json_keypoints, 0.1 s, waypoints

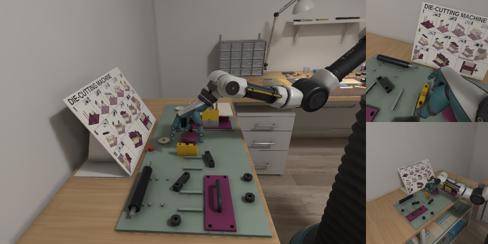R 691 -275 78, 19 37 -91, 89 -46 0, 57, tips 15 -2 124, 15 96 125, 7 43 74, -10 40 66, -21 39 59. Base. Camera 868 344 455, -23 -87 -44, -96 28 -4
{"arm": {"points": [668.1, -320.2, 186.5, 656.7, -257.7, 77.7, 725.2, -292.8, 77.6], "thumb": [14.6, -2.3, 124.5], "index": [14.8, 95.9, 125.4], "middle": [6.5, 43.1, 73.9], "ring": [-9.5, 40.1, 65.8], "little": [-20.9, 39.4, 59.1]}, "base": [0.0, 0.0, 0.000]}

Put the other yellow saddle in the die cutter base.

{"arm": {"points": [667.8, -320.0, 178.2, 656.5, -257.6, 69.3, 724.6, -292.5, 69.1], "index": [14.8, 95.3, 125.4], "middle": [6.6, 43.2, 72.6], "ring": [-9.6, 41.0, 64.3], "little": [-20.7, 39.4, 59.2]}, "base": [-0.1, 0.3, -0.001]}
